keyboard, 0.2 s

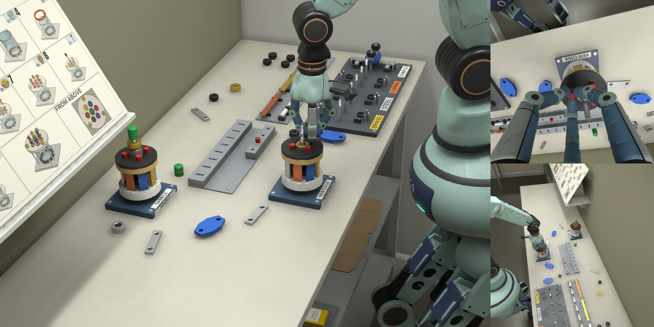R 112 832 1467, 0 100 0, -89 0 -45, 7, tips 0 -12 146, 10 5 146, -10 6 146. Base. Camera 977, -2 52 85, 100 4 0

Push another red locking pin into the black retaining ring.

> f4 x7
